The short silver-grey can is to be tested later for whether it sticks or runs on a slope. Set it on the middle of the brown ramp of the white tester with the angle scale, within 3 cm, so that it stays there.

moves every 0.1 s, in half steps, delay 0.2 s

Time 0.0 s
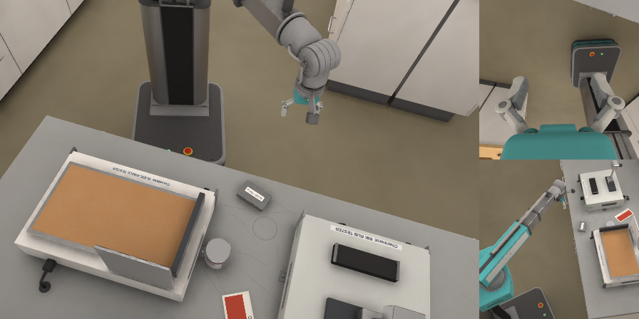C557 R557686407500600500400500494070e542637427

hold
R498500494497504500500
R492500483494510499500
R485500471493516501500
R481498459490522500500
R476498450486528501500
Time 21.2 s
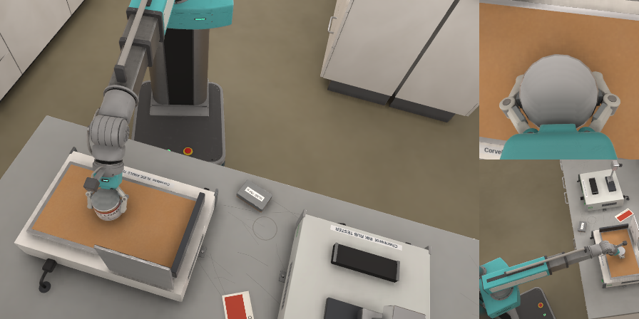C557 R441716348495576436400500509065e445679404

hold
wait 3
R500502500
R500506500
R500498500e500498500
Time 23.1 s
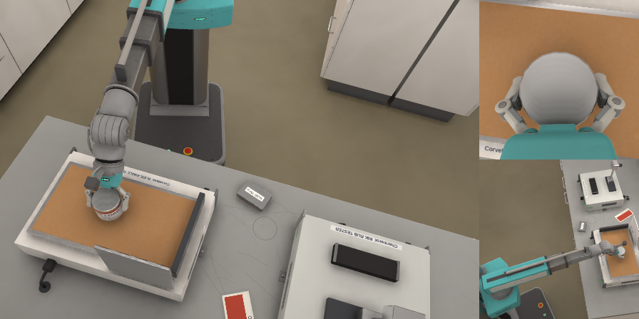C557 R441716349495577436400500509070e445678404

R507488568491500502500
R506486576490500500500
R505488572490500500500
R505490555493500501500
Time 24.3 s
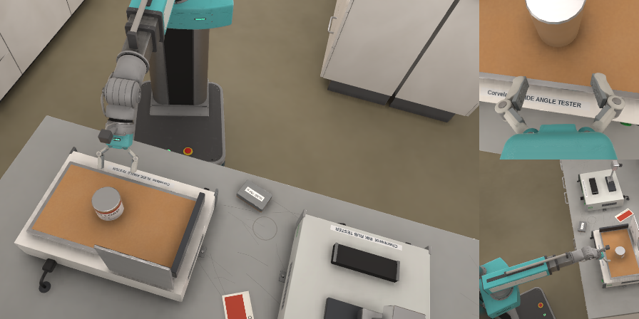C557 R443712372494568427400501509070e448679433

hold
hold
hold
hold
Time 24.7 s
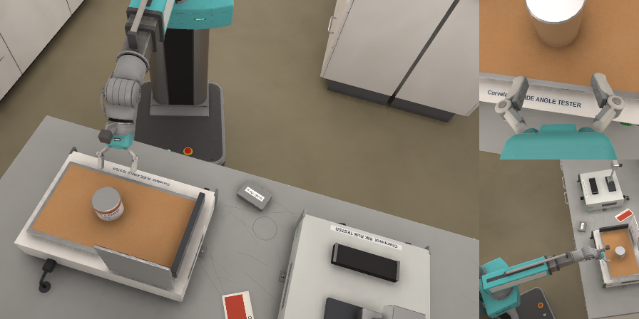C557 R443712372494568427400501509070e448679433

hold
hold
hold
hold
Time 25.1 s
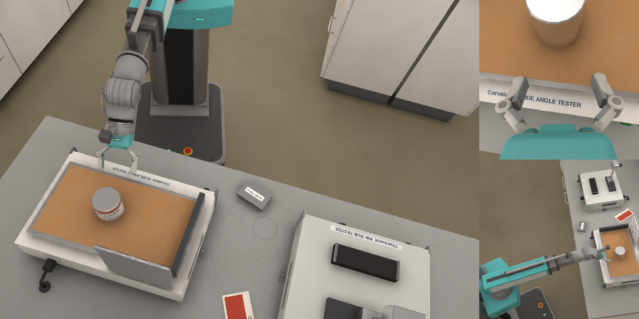C557 R443712372494568427400501509070e448679433

done
